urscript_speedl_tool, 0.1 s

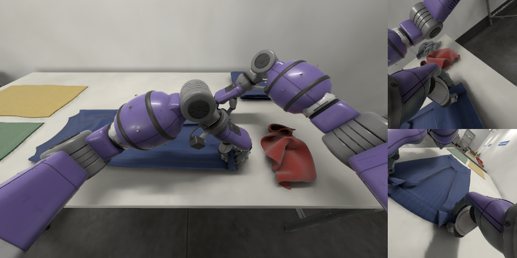R 114 342 405, 0 100 0, -100 0 3, 9, tips 16 38 121, 21 61 124, 4 63 124, -13 61 122. L 110 343 207, 0 100 0, -100 0 3, 9, tips 16 -39 122, 21 -62 124, 4 -64 125, -13 -62 122. Base. Head 0 46. Camera 1160, 0 72 70, 100 0 0

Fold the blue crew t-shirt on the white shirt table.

speedl(in_tool([-0.003, 0.014, 0.003, 0.00, 0.00, 0.00]), a=5) # right
rq_move(255) # right
set_thumb([0.000, 0.000, 0.000]) # right
set_index([0.000, 0.000, 0.000]) # right
set_middle([0.000, 0.000, 0.000]) # right
set_ring([0.000, 0.000, 0.000]) # right
speedl(in_tool([0.002, 0.010, 0.003, 0.00, 0.00, 0.00]), a=5) # left
rq_move(255) # left
set_thumb([0.004, -0.010, -0.003]) # left
set_index([0.000, 0.000, 0.000]) # left
set_middle([0.000, 0.000, 0.000]) # left
set_ring([0.000, 0.017, 0.000]) # left
set_base([0.000, 0.000, 0.00])
set_head([0.00, 0.00])
